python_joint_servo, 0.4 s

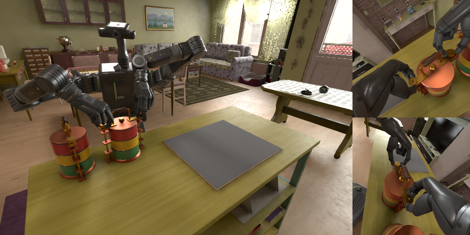R joints 103 43 -68 88 115 -82 -18, 511 -134 183, -19 7 -98, 34 94 0, 21, tips 14 29 125, 24 65 125, 6 65 126, -10 41 66, -22 39 60. L joints 142 25 -106 120 84 -73 111, 451 14 183, 3 -21 -98, -98 -17 0, 19, tips 15 -31 124, 23 -65 124, 6 -65 124, -10 -40 64, -21 -39 58. Torso joints 168. Base. Camera 1186 -70 508, -85 30 -43, 33 94 1
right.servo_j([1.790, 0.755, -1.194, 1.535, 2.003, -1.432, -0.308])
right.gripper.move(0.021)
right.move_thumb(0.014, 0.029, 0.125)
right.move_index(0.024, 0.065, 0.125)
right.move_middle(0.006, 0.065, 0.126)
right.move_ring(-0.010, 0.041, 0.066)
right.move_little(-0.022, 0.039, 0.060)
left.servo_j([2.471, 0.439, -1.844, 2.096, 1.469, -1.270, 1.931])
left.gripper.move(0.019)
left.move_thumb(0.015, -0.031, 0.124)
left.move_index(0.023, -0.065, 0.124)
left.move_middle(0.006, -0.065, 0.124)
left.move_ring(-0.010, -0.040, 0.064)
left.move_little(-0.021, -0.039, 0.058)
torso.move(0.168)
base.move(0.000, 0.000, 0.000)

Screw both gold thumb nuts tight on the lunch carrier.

right.servo_j([1.838, 0.876, -1.261, 1.807, 1.718, -1.247, 0.336])
right.gripper.move(0.002)
right.move_thumb(0.020, 0.062, 0.111)
right.move_index(0.022, 0.050, 0.121)
right.move_middle(0.005, 0.047, 0.118)
right.move_ring(-0.010, 0.041, 0.061)
right.move_little(-0.021, 0.040, 0.055)
left.servo_j([2.461, 0.438, -1.851, 2.098, 1.455, -1.266, 1.938])
left.gripper.move(0.002)
left.move_thumb(0.020, -0.069, 0.105)
left.move_index(0.021, -0.048, 0.118)
left.move_middle(0.005, -0.046, 0.116)
left.move_ring(-0.010, -0.040, 0.060)
left.move_little(-0.020, -0.039, 0.054)
